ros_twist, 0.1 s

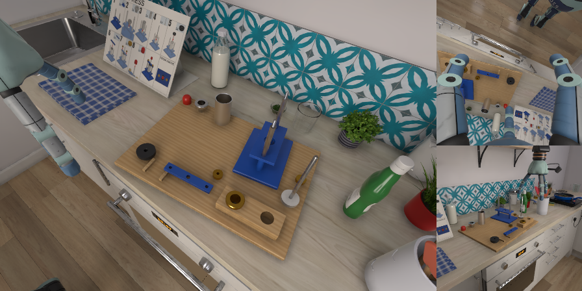R 385 -112 348, 0 0 -100, 0 100 0, 142, tips 0 -82 147, 71 41 147, -71 41 147. Base. Camera 382 -427 590, 50 40 -77, 68 -73 5

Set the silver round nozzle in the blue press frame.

twist: {linear: {x: 0.007, y: -0.002, z: -0.003}, angular: {x: 0.00, y: 0.00, z: 0.00}}
gripper: {position: 0.142}
thumb: {thumb_x: 0.000, thumb_y: 0.000, thumb_z: 0.000}
index: {index_x: 0.000, index_y: 0.000, index_z: 0.000}
middle: {middle_x: 0.000, middle_y: 0.000, middle_z: 0.000}
cmd_vel: {linear: {x: 0.092, y: -0.051}, angular: {z: 0.04}}
